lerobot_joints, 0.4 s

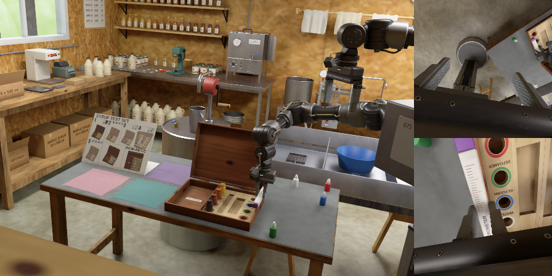R joints 63 67 -81 96 -75 -12 -111, 429 -498 116, 0 1 -100, 73 -68 0, 22. L joints 159 -17 -138 70 -17 83 -152, 452 -70 654, 0 0 -100, 0 -100 0, 110. Torso joints 860. Base. Camera 1311 874 924, -38 -87 -32, -92 38 6
{"right_j1.pos": 62.7, "right_j2.pos": 67.3, "right_j3.pos": -80.8, "right_j4.pos": 96.2, "right_j5.pos": -74.8, "right_j6.pos": -11.6, "right_j7.pos": -110.7, "right_grip.pos": 20, "left_j1.pos": 159.4, "left_j2.pos": -16.9, "left_j3.pos": -138.1, "left_j4.pos": 70.1, "left_j5.pos": -17.1, "left_j6.pos": 83.4, "left_j7.pos": -152.5, "left_grip.pos": 100, "t1.pos": 859.5, "forward.pos": 0.0, "left.pos": 0.0, "turn_left.pos": 0.0}

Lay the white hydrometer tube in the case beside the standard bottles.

{"right_j1.pos": 68.7, "right_j2.pos": 59.0, "right_j3.pos": -83.8, "right_j4.pos": 71.6, "right_j5.pos": -74.7, "right_j6.pos": -6.3, "right_j7.pos": -126.1, "right_grip.pos": 17, "left_j1.pos": 159.4, "left_j2.pos": -16.9, "left_j3.pos": -138.1, "left_j4.pos": 70.2, "left_j5.pos": -17.1, "left_j6.pos": 83.4, "left_j7.pos": -152.4, "left_grip.pos": 100, "t1.pos": 859.2, "forward.pos": 0.0, "left.pos": 0.0, "turn_left.pos": 0.0}
